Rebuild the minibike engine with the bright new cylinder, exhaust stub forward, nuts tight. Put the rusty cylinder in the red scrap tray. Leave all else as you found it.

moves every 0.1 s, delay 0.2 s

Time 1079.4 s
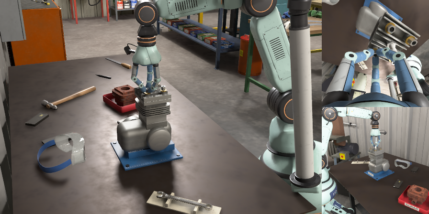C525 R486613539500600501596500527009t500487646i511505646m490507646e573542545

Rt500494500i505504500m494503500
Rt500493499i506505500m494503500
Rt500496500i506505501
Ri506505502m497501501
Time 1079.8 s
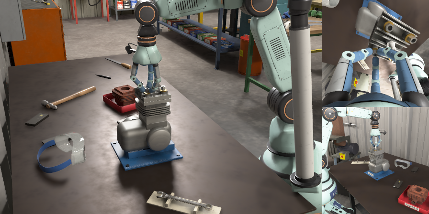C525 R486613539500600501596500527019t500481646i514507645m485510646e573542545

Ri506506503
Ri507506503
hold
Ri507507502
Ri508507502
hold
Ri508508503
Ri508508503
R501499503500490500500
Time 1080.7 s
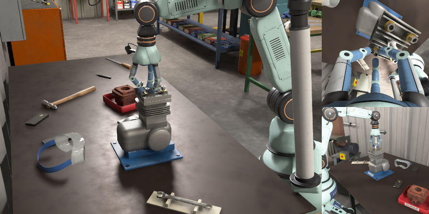C525 R486613538500600501596500527024t500480646i516509646m482511647e573543545

R501497503500469500500i508508503
R501496502499453500500
R500497500499447500500i499500500
R500498500500447500500i495495498
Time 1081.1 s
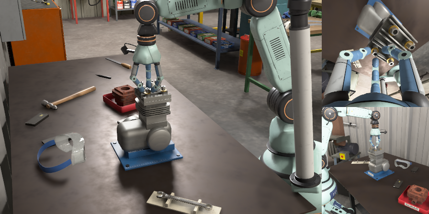C525 R487612539500600501577500563031t500479646i524516649m482511647e573542545

R500499500500447500500
R500499500500446500500i496496498
R499500500500447500500
R499500500500447500500
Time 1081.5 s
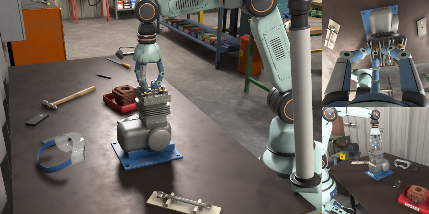C525 R487611539499600501518499598027t500479646i520512647m482511647e573542545

R500500500500446500500
R500500500500447500500
R500500500500447500500
R500501501500446500500m500502500
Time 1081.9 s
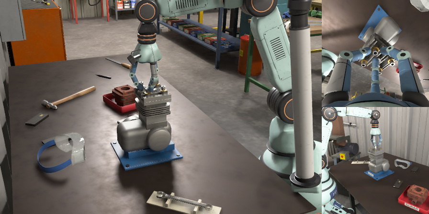C525 R486611539499600501442499581025t500479646i518511646m482509647e573542545

R500502500500446499500
R500503500500447499500
R500504500500446500500
R500504500500456500500t500505500i496498500m504497500
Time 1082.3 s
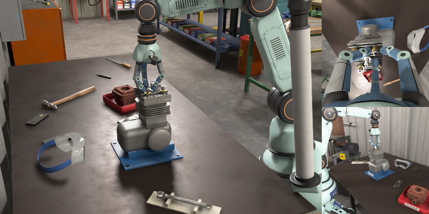C525 R486612539500600501401500515026t500479646i518511646m482510647e573542545

R500502500500477500500
Ri496498500
Rt500505500i496497500m505497500
Ri496497500
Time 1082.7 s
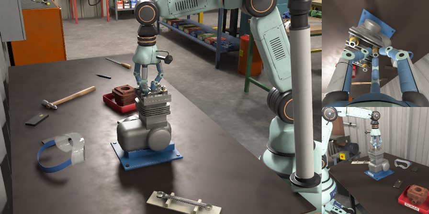C525 R486613539499600501407500464018t500484646i515509646m485508647e573542545

Rt500501500i498499500m501500500
Rt500505497i493496496m508496496
Rt500512494i485491491m516491490
Rt500516491i481489487m520488486
Rt500516491i479488486m521488485
hold
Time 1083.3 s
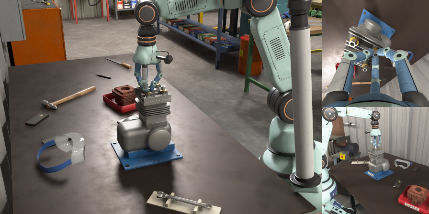C525 R486613539499600501406500465008t500488645i511506646m490506646e573542545

Rt500516491m521488485
Ri479488486
R500499500500510500500t500517490i479488485m522487484
R500499500500531500500i478488485
R500499500500547500500i478488484
R501499500500552500500
R500499500500553500500
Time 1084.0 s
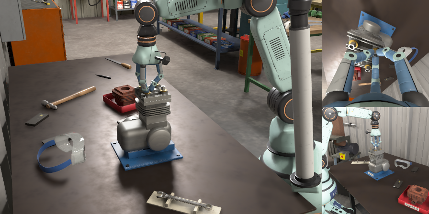C525 R486613539499600501401500486007t500489645i511505645m491506645e573543545

R500499499500554500500i476491484m519484484
R500499499500554501500i475494485m517483485
R499499499500554501500
R499499499500554500500i473497485m514480486
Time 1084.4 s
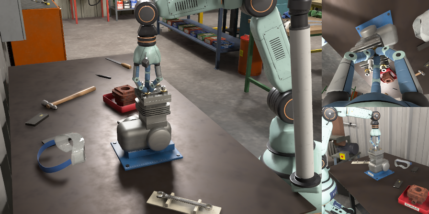C525 R487613539500600501427499568008t500489645i514501645m494509645e573542545

R499500500500554500500i474499486m513477486
R501499501500554500500t501516491i476503488m511474486
R501499501500553500500t501515492i476506489m509472487
R500499502500553500500t501514492i475508489m507472487
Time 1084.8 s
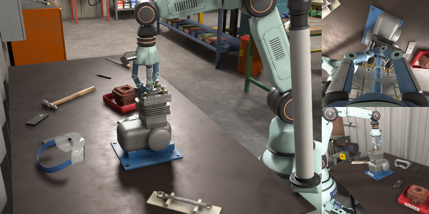C525 R486613539500600501489499599008t500489645i511497644m496513645e573543545

R501499502500554500500t501514492i477510490m506472488
R503499500500555500500t501513493i483512494m505474489
R503499499500554500500t501512494i487513496m503476491
R503498499500543500500t501507497i495504499m503488496
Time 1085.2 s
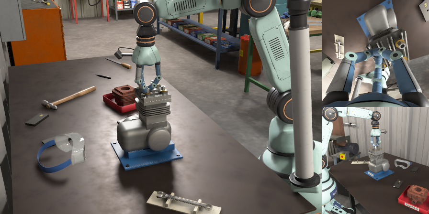C525 R486613539500600500564500577005t500489645i507495642m498512644e572543545

R504499498500522500500t500501500i500501501m496500502
Rt500497500i503501501m493504503
Rt500495500i504503501m490505504
Rt500493499i508508502m485506504
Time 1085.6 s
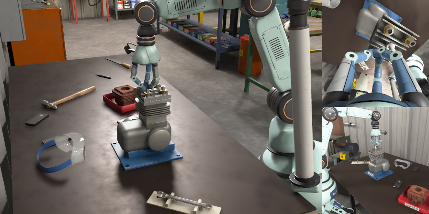C525 R486613540499600501596501527005t500488646i508494642m503509641e573542545

R501501498t500492500i509513504m480504505
Rt500493500i510515504m481502504
Rt500498501i507514504m490497502
Ri502506502m497496501
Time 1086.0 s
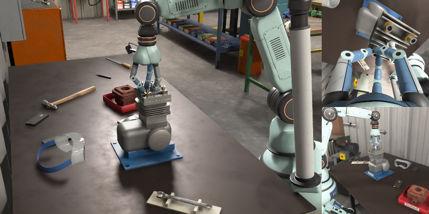C525 R486613539499600501596501527017t500482646i514500643m491514644e573542545

Ri501506502
Ri501506502
hold
Ri501507502
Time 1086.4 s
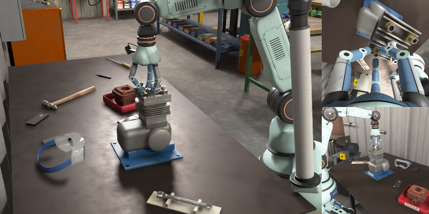C525 R486613539499600501596501527025t500479646i518507646m482511647e573542545

Ri501507502
Ri501508501
hold
R502500501500501500500i500508501
Ri501509501
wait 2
Ri501510501
hold
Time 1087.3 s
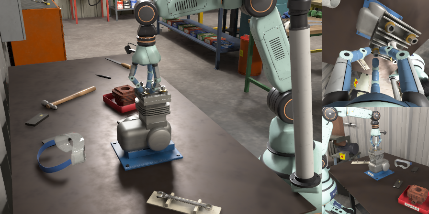C525 R486613538499600501596501527025t500479646i517509646m482511647e573543545

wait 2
Ri502510501
hold
R502501502
Ri504509502
R502496502
R503490502t500497500i508511502m497501500
R502483502500499500500i509510502
R501478500500497500500i508507501m498501500
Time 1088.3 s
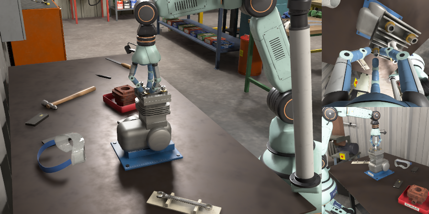C525 R486612539499600501596500527025t500479646i515513646m482511647e573542545

R508485486499493499500i501495499
R517496470499490498500i498492499
R524504460500487498500i497492499
R525507457499487499500
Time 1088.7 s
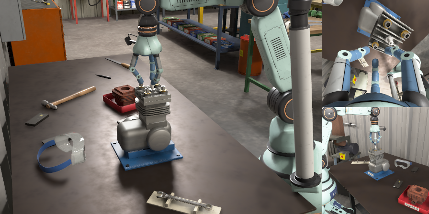C525 R488605537500600500595500532036t500477647i524520648m480511647e574542545

R525512456498486498500
R525517457498486498500i499499500
R523523460498486498500
R522528462498486498500
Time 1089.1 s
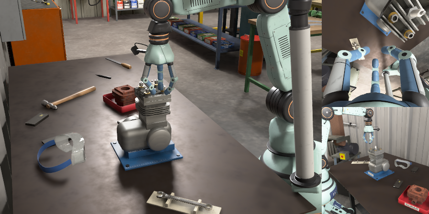C525 R499609516503600500585498553031t500477646i521513647m480512647e581540542

R521531465498487498500
R520534465498487498500
R520534466498487498500
R520534466498486499500
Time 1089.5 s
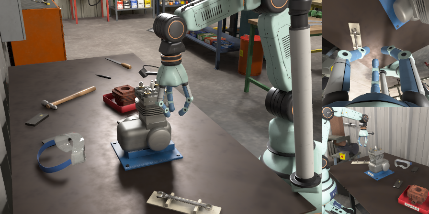C525 R508620501505600499574497567031t500477646i520512647m480512647e580540541

R520533467498486499500
R520533467498487499500
R519534466497487498500
R519534465497487498500
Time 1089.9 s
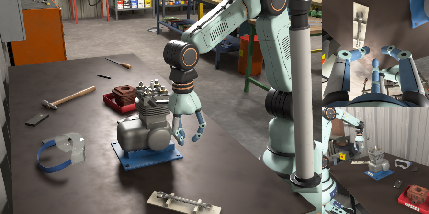C525 R517636484508600498556497583031t500477646i520512647m480512647e576542534

R520534466497487499500
R520534466497487499500
R517533471498488499500
R513533477498488499500
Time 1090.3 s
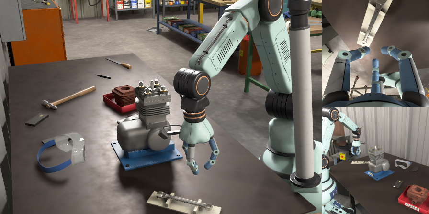C525 R525650471510599497541499591031t500477646i520512647m480512647e571544527

R508527486498491499500
R503519495498494500500
R500510500
R500504501
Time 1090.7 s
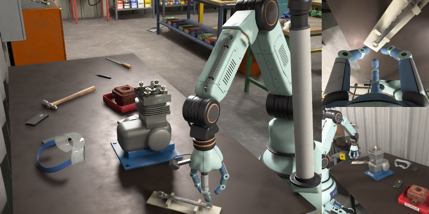C525 R531664460512599496524501597031t500477646i520512647m480512647e566549517

hold
hold
hold
hold
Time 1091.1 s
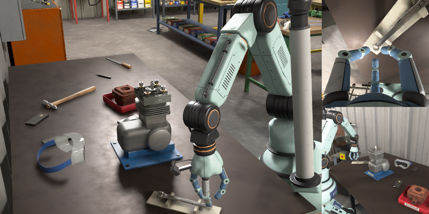C525 R531666461512599496522502597031t500477646i520512647m480512647e565550516

hold
hold
hold
R500501500
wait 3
R498505499
R497510498
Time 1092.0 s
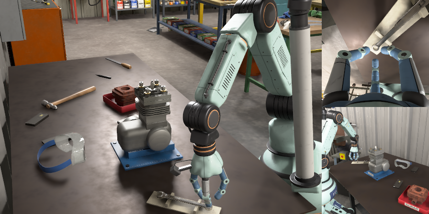C525 R531666461512599496523502597031t500477646i520512647m480512647e565550516

R498512499
R499512500500501500500
R500511500
R501511499t500505500i498499501m504498500
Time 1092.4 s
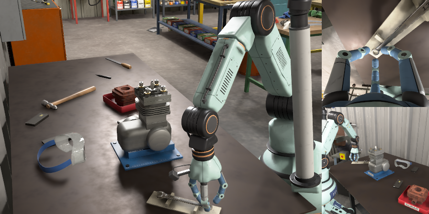C525 R530671460512599496523502597029t500477646i518511645m480512647e563552514

hold
R500504500t500505500i501499503m504497500
Rt500498500i499497501m505497500
Ri498497501
